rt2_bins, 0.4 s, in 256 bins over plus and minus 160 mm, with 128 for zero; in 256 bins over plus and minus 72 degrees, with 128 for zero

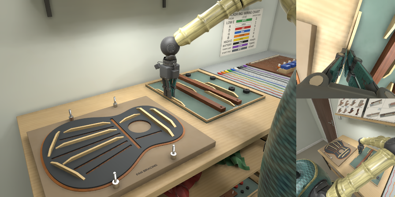R 728 -191 33, 0 0 -100, -17 -99 0, 6. Base. Camera 63 554 501, 66 -60 -45, -68 -73 -2

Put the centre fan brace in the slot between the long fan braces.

0 128 128 142 128 128 128 254 128 128 128
